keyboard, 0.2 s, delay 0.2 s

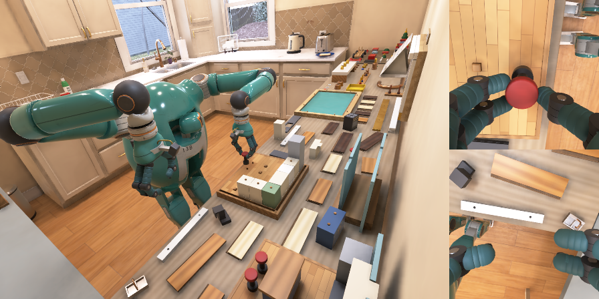R -209 361 468, 1 100 0, -35 1 -94, 48, tips 0 -33 131, 12 32 131, -12 32 131. L 16 525 842, 0 100 0, -81 0 58, 21, tips 0 19 145, 12 -20 146, -12 -17 146. Base. Camera 639, -7 51 86, 99 13 0

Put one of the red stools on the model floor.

L> x15
